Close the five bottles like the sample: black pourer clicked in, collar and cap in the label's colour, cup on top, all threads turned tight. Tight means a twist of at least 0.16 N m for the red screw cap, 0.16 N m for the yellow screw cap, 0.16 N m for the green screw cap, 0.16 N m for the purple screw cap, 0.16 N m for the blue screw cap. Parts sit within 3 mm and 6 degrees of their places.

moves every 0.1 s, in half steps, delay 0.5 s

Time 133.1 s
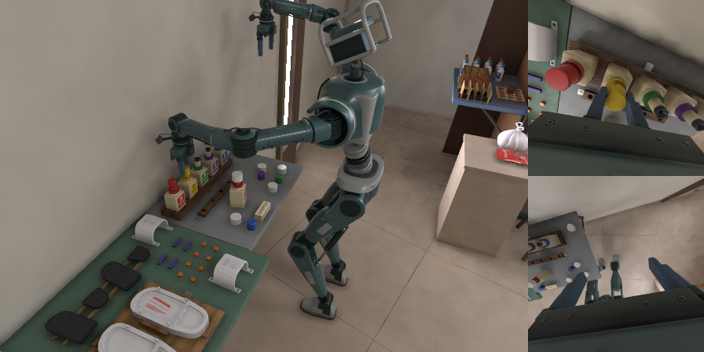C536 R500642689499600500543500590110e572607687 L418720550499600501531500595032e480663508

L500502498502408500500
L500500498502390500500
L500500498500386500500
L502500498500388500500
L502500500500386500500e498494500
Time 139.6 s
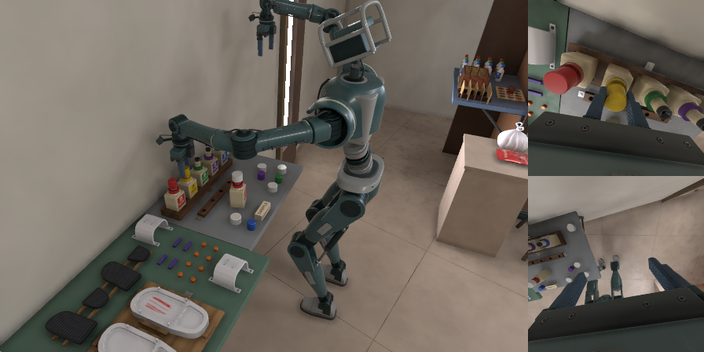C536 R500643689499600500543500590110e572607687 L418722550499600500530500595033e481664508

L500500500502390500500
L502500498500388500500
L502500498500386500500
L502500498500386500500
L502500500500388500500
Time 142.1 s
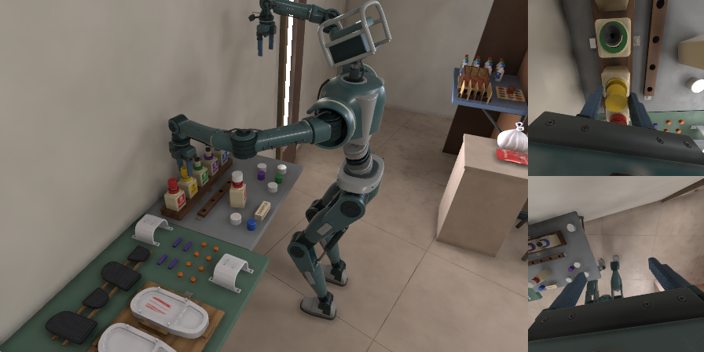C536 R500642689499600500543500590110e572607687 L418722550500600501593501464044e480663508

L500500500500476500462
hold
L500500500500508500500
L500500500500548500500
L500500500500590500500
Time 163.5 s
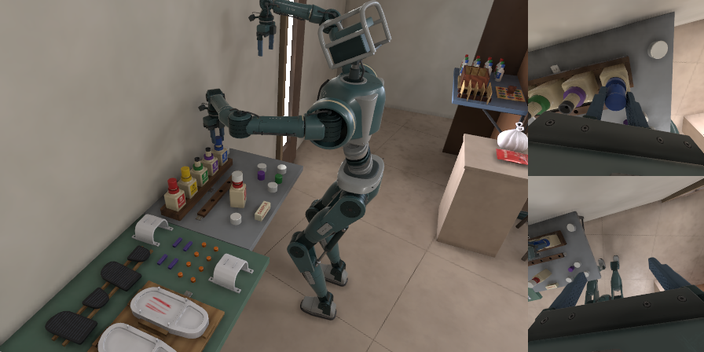C536 R500642689499600500543500590110e572607687 L444720611500600501577500564033e476663542

L500502498500386500500
L500500498500384500500
L502500498500386500500
L502500498500386500500
L502500498500384500500
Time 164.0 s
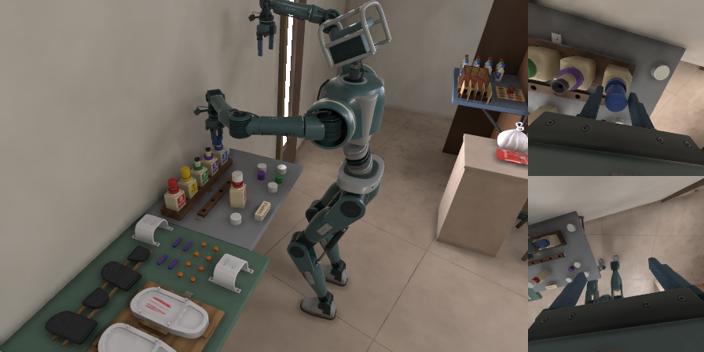C536 R500642689499600500543500590110e572607687 L444721610499600500519500598044e476664542

L502500498500384500500
L502500500500386500500
L502500500500386500500
L502500502500388500500
L502500502500386500500
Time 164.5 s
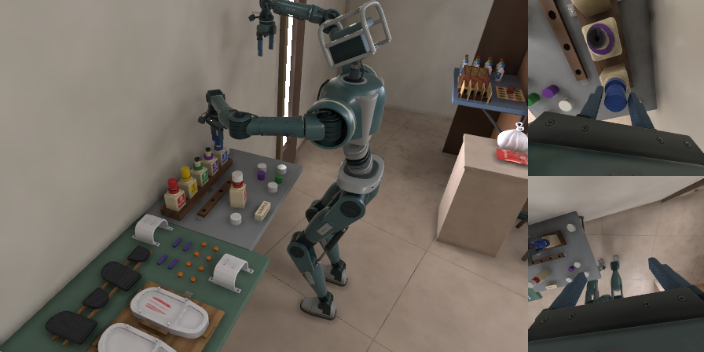C536 R500642689499600500543500590110e572607687 L444721610499600500422499563044e476664542

L502500502502386500500
L502500502502384500500e499494496
L500500502500388498500
L500500502500386498500
L500500502500386500500
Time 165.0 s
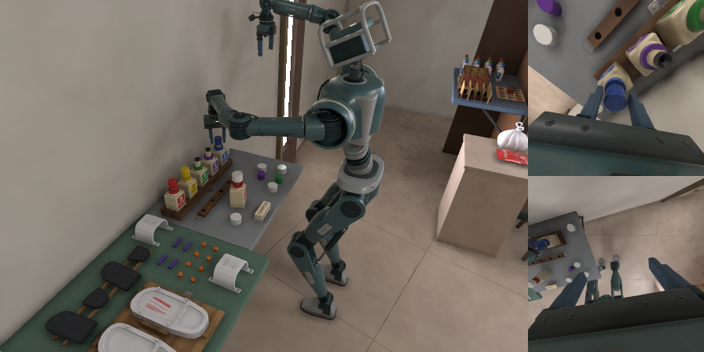C536 R500642689499600500543500590110e572607687 L445721610500600499407499462044e476665542

L500500500500386500500
L500500502500388500500
L498500502500386498500
L498500502500386498500
L498500500500388500500
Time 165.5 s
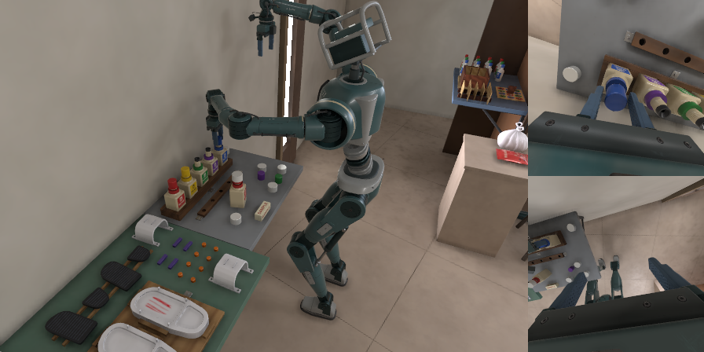C536 R499642689499600500543500590110e572608687 L445721610500600501502501400044e476665542

L500500500500384500500
L500500500500394500460
L498502500500434500460
L498500500500478500460
L500500500500496500465
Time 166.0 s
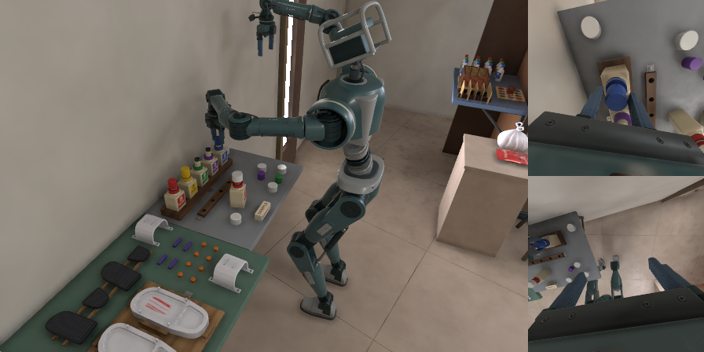C536 R499643689499600500543500590110e572608687 L445721611500600501583500444044e476665542

L500500500500508500500
L500500500500548500500
L502500500500592500500
L502500500500612500500
L502500500500612500500
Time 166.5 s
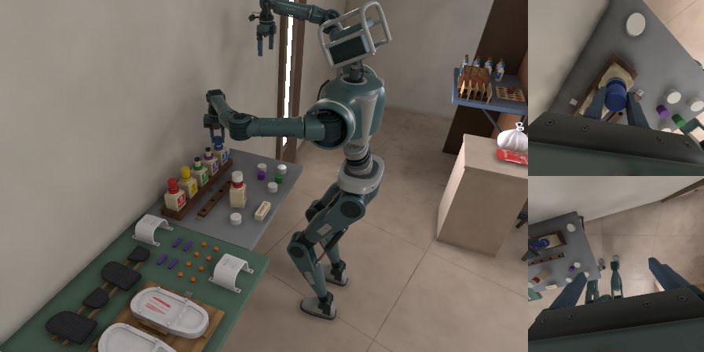C536 R500643689499600500543500590110e572608687 L444721611499600501600501503034e476665542

L502500500500612500500
L502500498500616500500
L500500498500614502500
L500500498500614502500
L500500498500614502500
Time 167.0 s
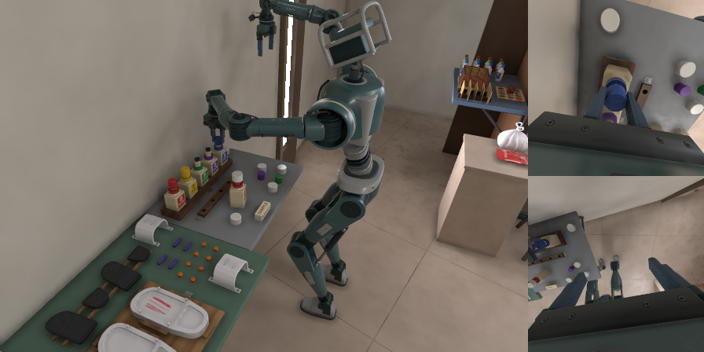C536 R499642689499600500543500590110e572608687 L445721610500600501580501440033e476665542

L500500498500614502500
L500500500500614502500
L498500500500616502500
L498500500500614502500
L498500500500612502500
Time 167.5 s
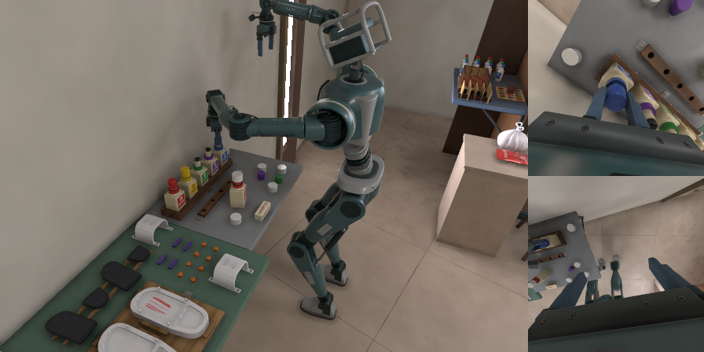C536 R500643689499600500543500590110e572608687 L445721610501600501485501401033e476665542

L498500500502616500500
L498500500502614500500
L498500500502616502500
L498500502502614502500
L498500502502614500500
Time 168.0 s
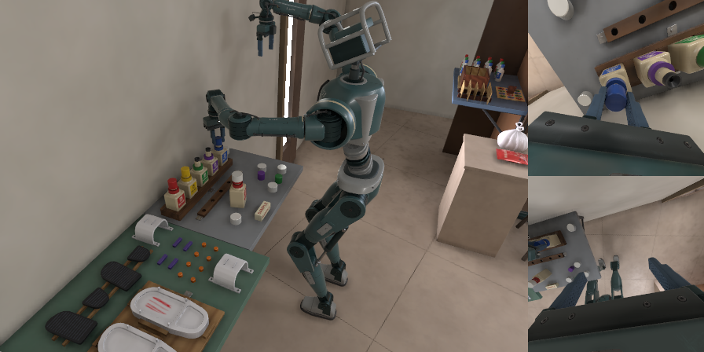C536 R500643689499600500543500590110e572608687 L445721610500600499403500476033e476665542

L498500502502616500500
L500500502502614500500
L500500502502614500500
L500500502502612500500
L500500502500614500500
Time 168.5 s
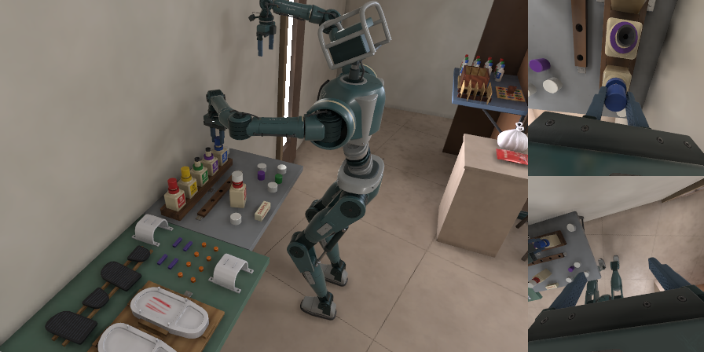C536 R500642689499600500543500590110e572608687 L444721610499600499425500566033e476665542

L500500502500614500500
L500500502500608498500
L500500502500568498500
hold
L502500500
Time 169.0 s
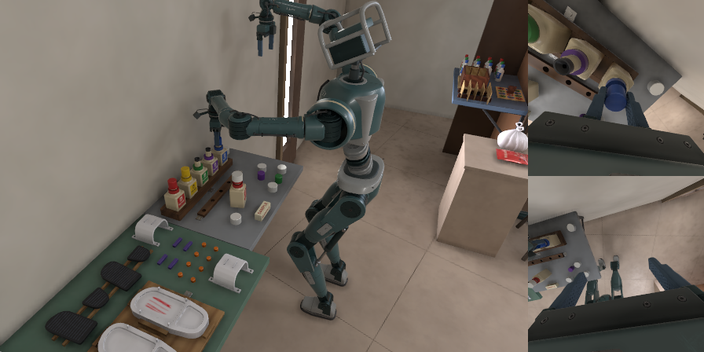C536 R500643689499600500543500590110e572608687 L444721610498600500522500598033e476665542

hold
L500500500500500500511
hold
L500500500500490498500
L500502500502452498500e500496500
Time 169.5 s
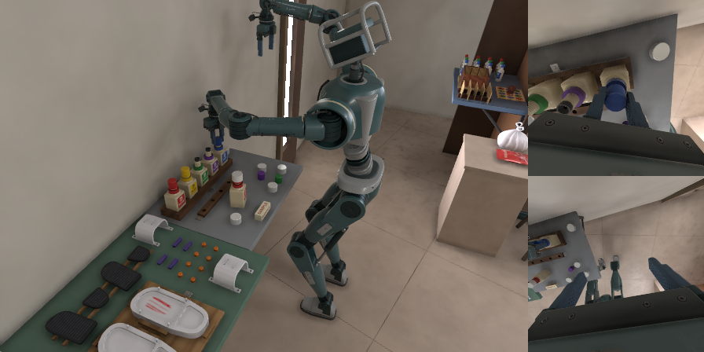C536 R499643689499600500543500590110e572608687 L444722610499600500575501566033e476665542

L500500498502410500500
L500500498500390500500
L500502498500388498500
L500500498500388498500
L502500498500384500500
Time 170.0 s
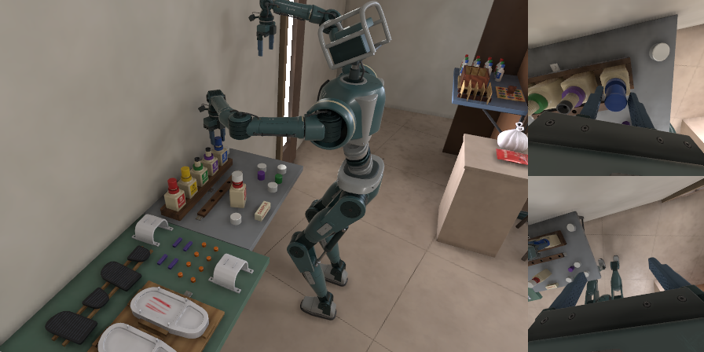C536 R499642689499600500543500590110e572607687 L444722611499600501564500577044e476664542

L502500498500386500500
L500500498500388500500
L500500500500388500500
L502500502500386500500
L502498500500386500500
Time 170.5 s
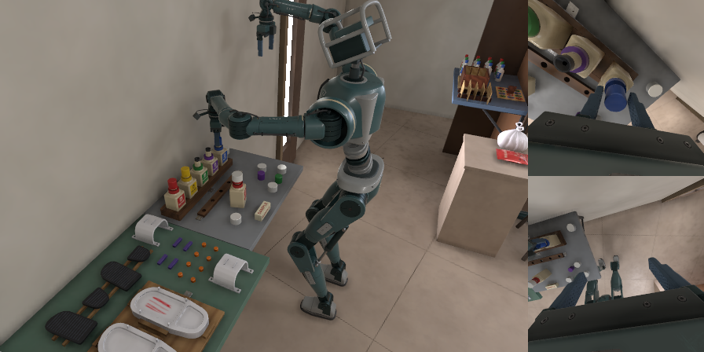C536 R500643689499600500543500590110e572607687 L444722610499600500464500593044e476664542

L502498500500388500500e500494498
L502500500500386500500
L500500500500388500500
L500500502500388500500
L502500502500386500500
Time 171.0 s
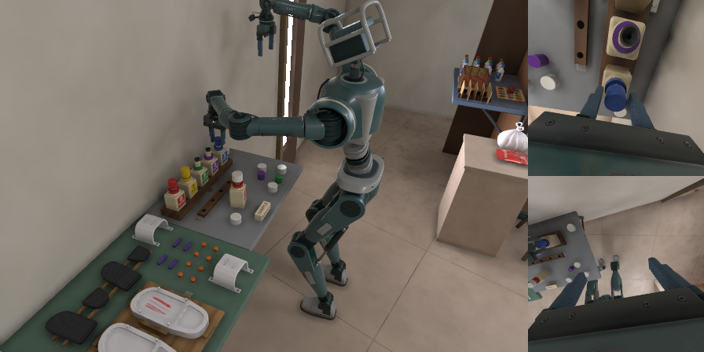C536 R500643689499600500543500590110e572607687 L444722610500600499401500514044e476665542

L502500502502386500500
L500500500502388500500
L500500502500388498500
L500500502500388498500
L500500502500386500500
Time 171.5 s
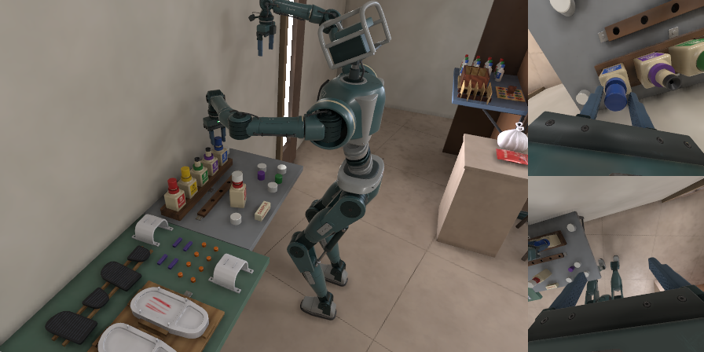C536 R499642689499600500543500590110e572608687 L445721610500600500433500426044e476665542

L498500500500388500500
L498500500500386500500
L498500500500386500500
L498500502500386498500
L498500500500394498460
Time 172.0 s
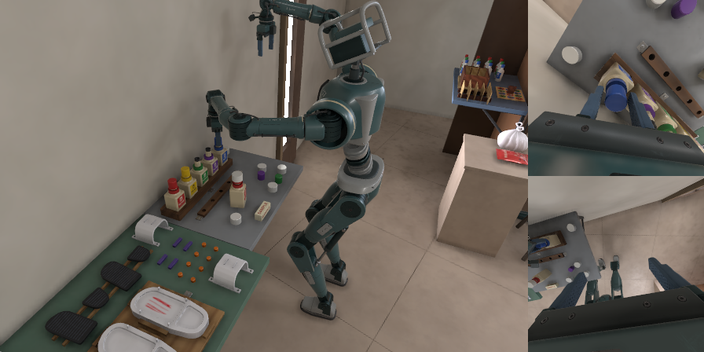C536 R500643689499600500543500590110e572608687 L445721610500600501542501409044e476666542

L500500500500434500460
L500500500500476500460
L500500500500496500464
hold
hold
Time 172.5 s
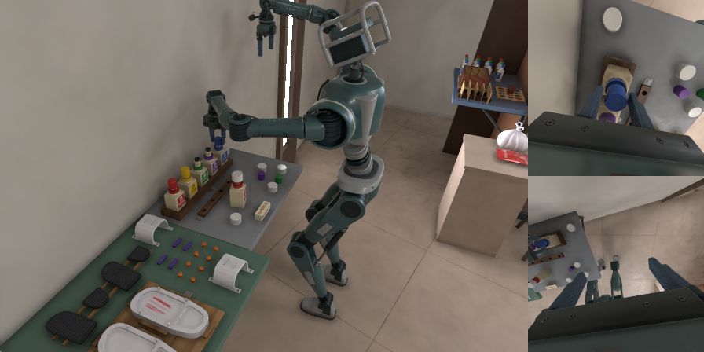C536 R500643689499600500543500590110e572608687 L444721611500600501600500491044e476666542

L500500500500508500500
L500500500500548500500e500494500
L502500500500592500500
L502500500500610500500
L502500500500614500500
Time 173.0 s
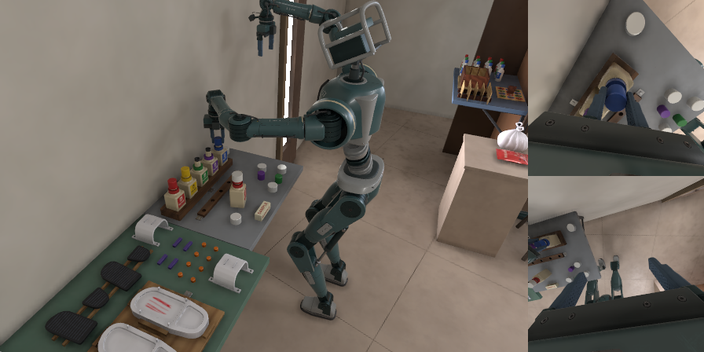C536 R500643689499600500543500590110e572608687 L444721611499600501600501501033e476666542

L502500500500614500500
L500500500500614502500
L500500500500614502500
L500502498500614500500
L500502498500612502500
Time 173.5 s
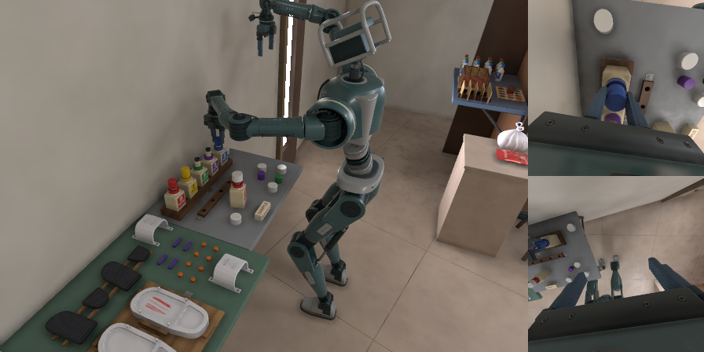C536 R499643689499600500543500590110e572607687 L445722610500600501572500430033e476666542

L500500498500614502500
L500502500500614500500
L498502500500616500500
L498502500502614500500
L498502500502614500500
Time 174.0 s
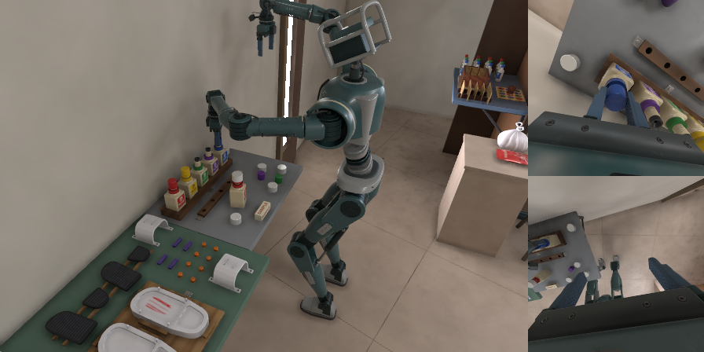C536 R500642689499600500543500590110e572607687 L445722610501600500473500404033e476665542

L498502500502614502500
L498502500502616500500
L498502500502616500500
L500502502502616500500
L500502502502614500500
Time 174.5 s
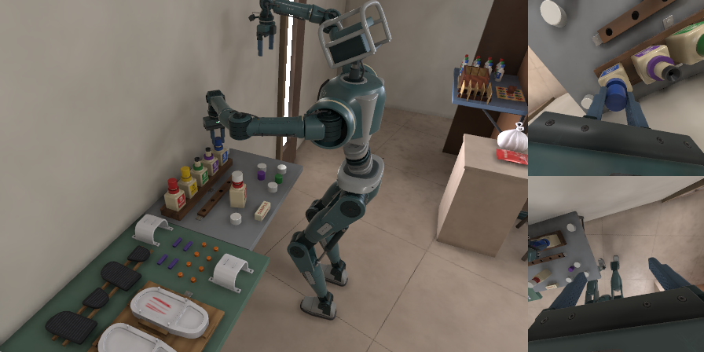C536 R500642689499600500543500590110e572607687 L444722610500600499401500487033e476665542

L500502502502614500500
L500502502502614500500
L500502502500614500500
L500502502500614500500
L500502502500614500500
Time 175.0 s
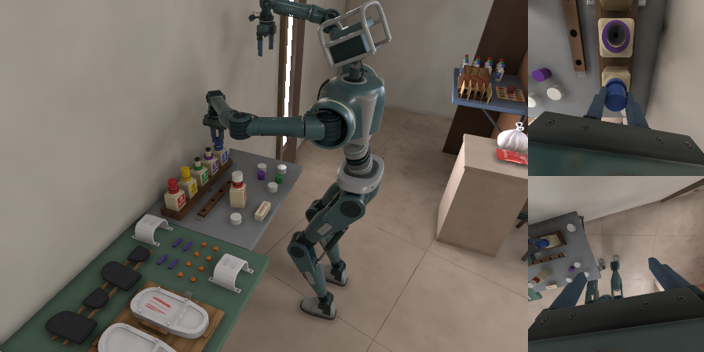C536 R499643689499600500543500590110e572607687 L444722610499600499442500581033e476665542

L500502502500612500500
L500500502500606500500
L500500500500566500500
L500500500500522500500
hold
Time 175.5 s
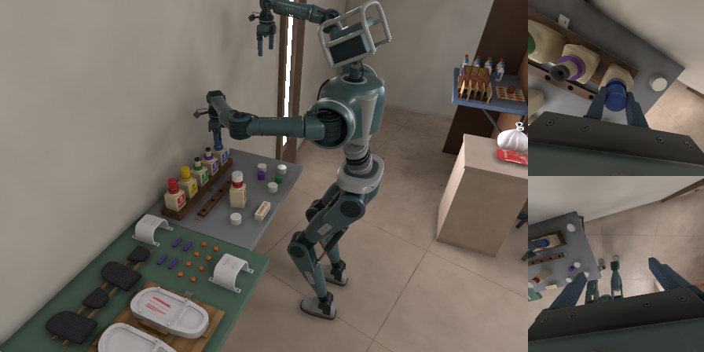C536 R500642689499600500543500590110e572607687 L444722610498600500535500594033e476665542

hold
L500500500500500500511
L500500500500492500500
L500502500500454500500
L500500500500414500500
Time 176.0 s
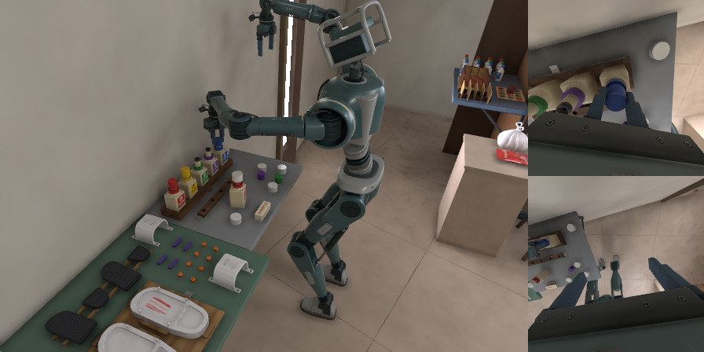C536 R500643689499600500543500590110e572607687 L444722610499600501576501565033e476665542

L500500498500396500500
L500500498502396500500
L500500498502394500500e499492496
L500500498500394500500
L500498498500394498500
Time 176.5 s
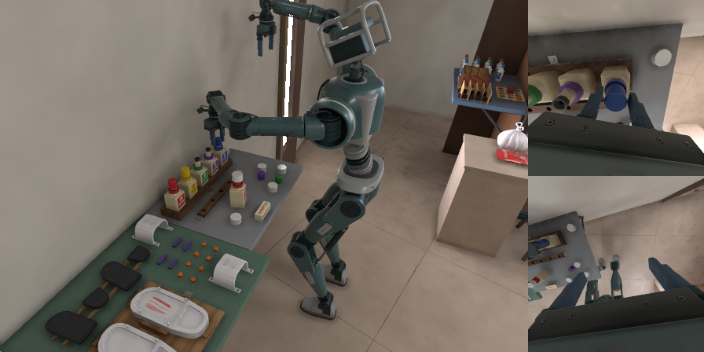C536 R499643689499600500543500590110e572607687 L444722610499600500541501591044e476665542

L502500500500394498500
L502500500500394500500
L500500500500392500500
L500500500500392500500
L502500500500394500500
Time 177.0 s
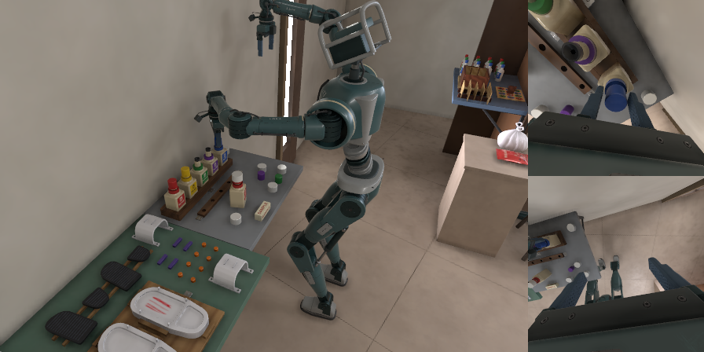C536 R500642689499600500543500590110e572607687 L444722610499600500446500584044e476664542

L502500500500394500500
L502500500500400500460
L500500500500438500460
L500500500500478500460
L500500500500496500465
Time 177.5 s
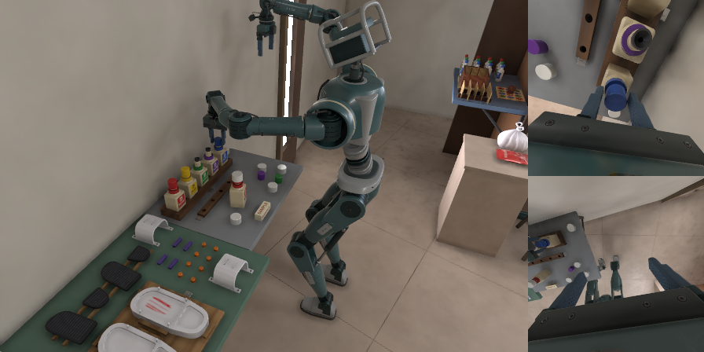C536 R499642689499600500543500590110e572607687 L444722610500600499400500509044e476664542

L500500500500508500500
L500500500500544500500
L500502500500584500500
L500502500500600500500
L498502500500602500500
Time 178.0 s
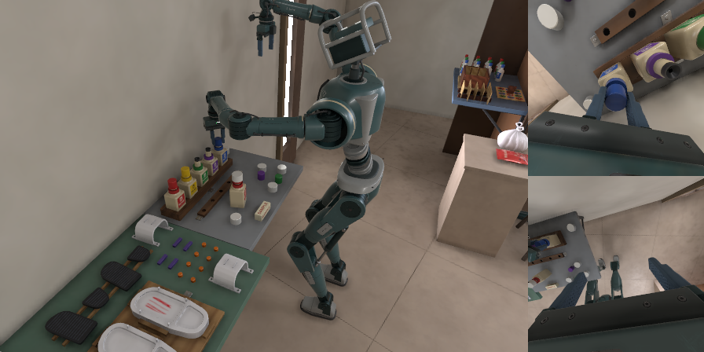C536 R499643689499600500543500590110e572607687 L445722610500600500408500462033e476665542

L498502500500604500500
L498502500500604500500
L498502500500602500500
L498502500500604502500
L498502500500604502500
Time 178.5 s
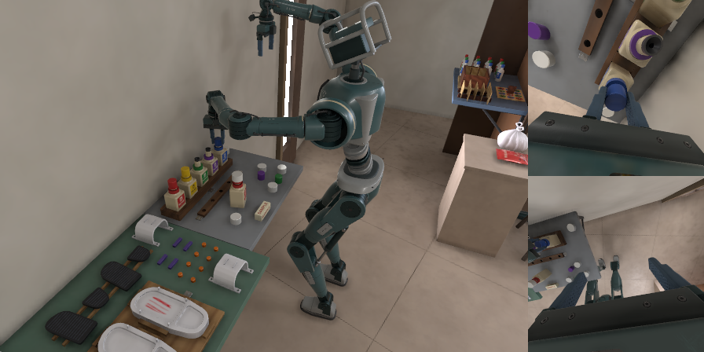C536 R500642689499600500543500590110e572607687 L444722610500600499409500541033e476665542

L498502500500598500500
L498502502500584502500
L500502502500568502500
L500502500500560500500
L500502500500554500500
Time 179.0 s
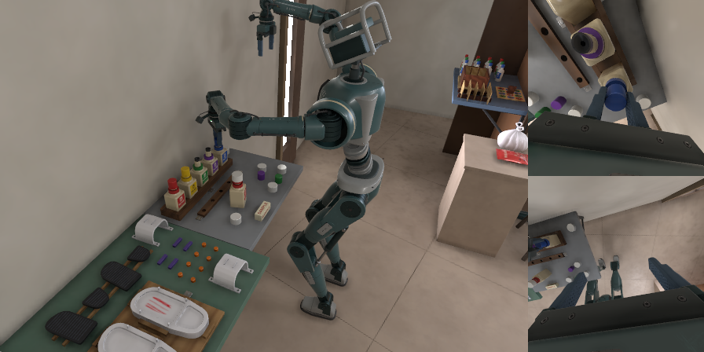C536 R500643689499600500543500590110e572607687 L444722610499600500482500598033e476665542

L500502500502536502500
hold
hold
L500502500500502500512
hold
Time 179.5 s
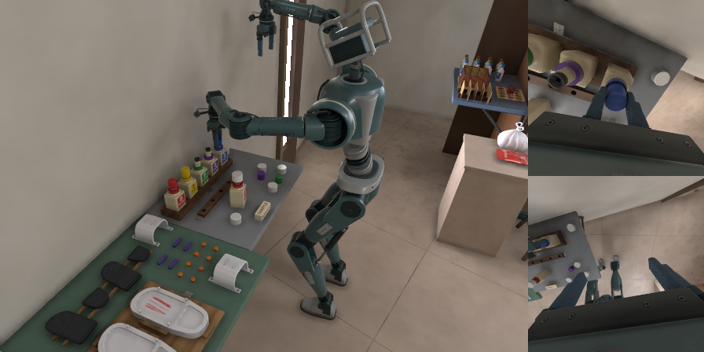C536 R500643689499600500543500590110e572607687 L444722610499600500538500592034e476665542

hold
hold
L500496500
L500488500
L502476500
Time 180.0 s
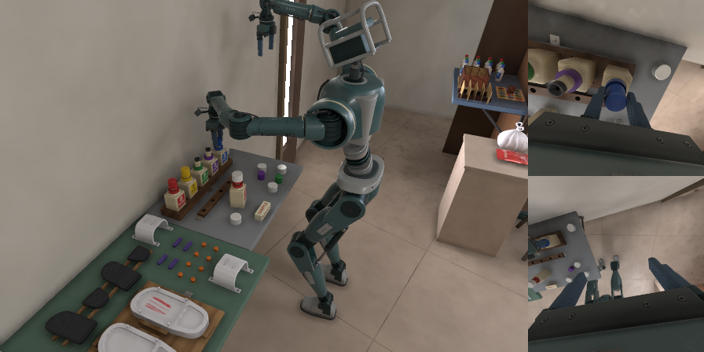C536 R500643689499600500543500590110e572607687 L444723610498600500541500591045e476665542

L506464499500490500500
L514460498500476500503
L529482494500462498500
L545506489500448498500
L556524485500430500500
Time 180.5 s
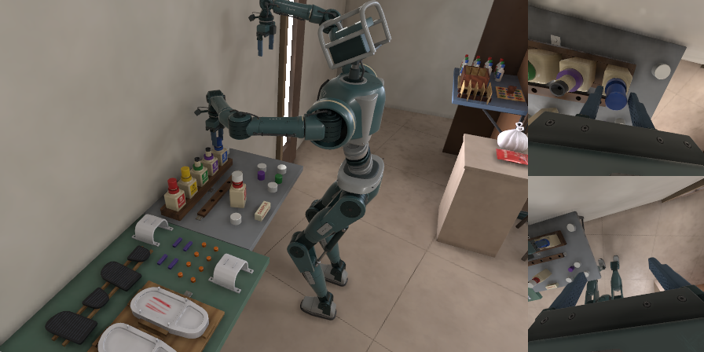C536 R499643689499600500543500590110e572607687 L444719610498600501540500591045e476664541

L560532481500418500500
L560536479500412498500e501510467
L555534477500410498500
L553532476500410500500
L555534474500410500500
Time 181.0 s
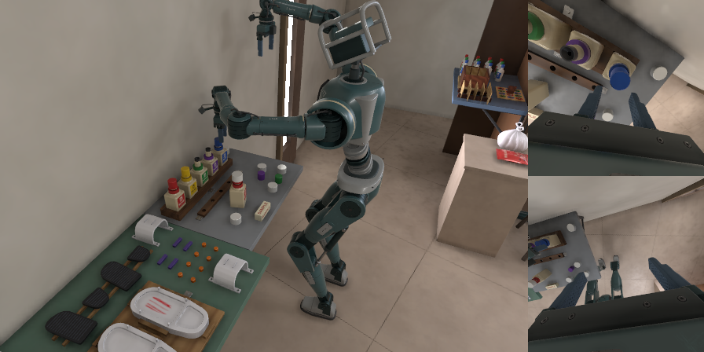C536 R499643689499600500543500590110e572607687 L453717608498600500501500600048e476662536

L554536472502410498500
L558536469502410498500
L566540466500414500500
L573546461498420500500
L571546461500440498500
